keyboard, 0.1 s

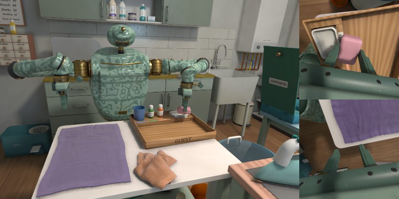R -410 343 878, 0 100 0, 28 0 -96, 49. L 217 391 1017, 0 100 -1, -5 -1 -100, 48. Base. Camera 495, 1 32 95, 100 -4 0

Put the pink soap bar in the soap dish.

L> a4 w12 q4 x11
